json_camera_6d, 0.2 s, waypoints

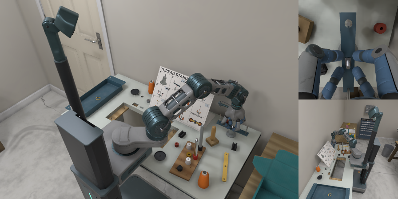R 498 159 1518, 7 76 65, 99 -14 5, 32, tips 0 -26 155, 25 0 155, 0 25 155, -25 0 155. Base. Camera 1206, -7 -76 -65
{"arm": {"position": [0.498, 0.159, 1.518], "rotation": [-0.135, -0.638, 0.758, 0.988, -0.144, 0.055], "gripper": 0.032, "thumb": [0.000, -0.026, 0.155], "index": [0.025, 0.000, 0.155], "middle": [0.000, 0.025, 0.155], "ring": [-0.025, 0.000, 0.155]}, "base": [0.000, 0.000, 0.000]}

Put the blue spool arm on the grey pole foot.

{"arm": {"position": [0.497, 0.146, 1.507], "rotation": [-0.134, -0.639, 0.758, 0.988, -0.143, 0.054], "gripper": 0.063, "thumb": [0.000, -0.041, 0.158], "index": [0.041, 0.000, 0.158], "middle": [0.000, 0.041, 0.158], "ring": [-0.041, 0.000, 0.158]}, "base": [0.000, 0.000, 0.000]}
